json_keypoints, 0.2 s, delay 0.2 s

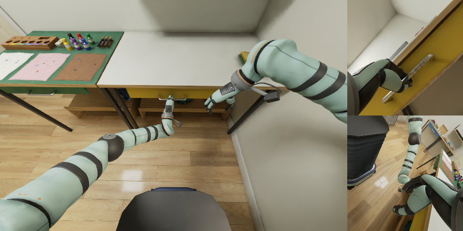R 469 -168 872, 1 -20 -98, 0 98 -20, 44, tips 13 11 104, 18 68 105, 3 68 105. L 683 11 691, 93 -8 -35, -35 3 -94, 0, tips 13 -34 103, 18 -39 104, 5 -36 102. Base. Head 0 41. Camera 220 -1 1224, 54 0 -84, 0 -100 0
{"right": {"points": [468.1, -143.7, 989.6, 468.9, -199.6, 878.7, 468.9, -136.7, 865.6], "thumb": [12.7, 11.1, 104.4], "index": [18.0, 67.9, 105.0], "middle": [3.3, 68.0, 105.4]}, "left": {"points": [571.1, 20.0, 733.0, 679.8, 11.2, 681.8, 686.7, 10.7, 700.6], "thumb": [12.9, -34.4, 103.3], "index": [17.9, -39.2, 104.3], "middle": [4.9, -36.1, 102.3]}, "base": [0.0, 0.0, 0.000], "head": [0.001, 0.722]}

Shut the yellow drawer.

{"right": {"points": [467.6, -143.3, 989.8, 468.5, -199.5, 879.0, 468.6, -136.3, 865.8], "thumb": [12.9, 10.7, 104.4], "index": [18.0, 68.1, 105.0]}, "left": {"points": [578.3, 21.0, 734.0, 686.9, 12.3, 682.6, 693.8, 11.7, 701.3], "thumb": [16.7, -60.1, 89.7], "index": [15.1, -21.9, 94.4], "middle": [4.2, -32.2, 99.5]}, "head": [0.000, 0.722]}
